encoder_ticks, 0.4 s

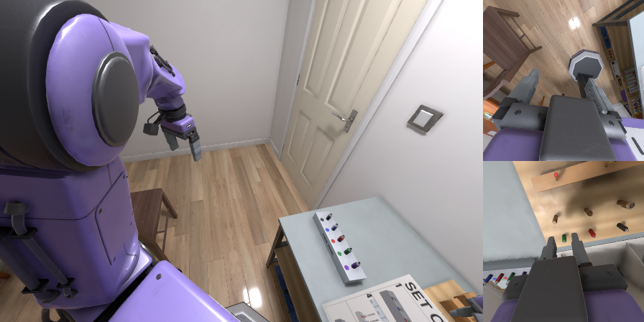R joints 97 82 64 96 -67 -84 88, 455 -477 131, 1 0 -100, -75 -66 0, 32. L joints 170 -14 -38 113 42 -81 -21, 382 411 422, 0 0 -100, 0 -100 0, 94. Torso joints 795. Base. Camera 122 42 757, 63 37 -68, 51 -86 0
3157,2977,2777,3146,1288,1088,3049,32,3979,1892,1614,3333,2521,1126,1811,94,795,0,0,2048

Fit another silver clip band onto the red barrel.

3176,3161,2769,3150,1270,1068,2871,32,3979,1891,1614,3333,2521,1127,1811,94,796,0,0,2048
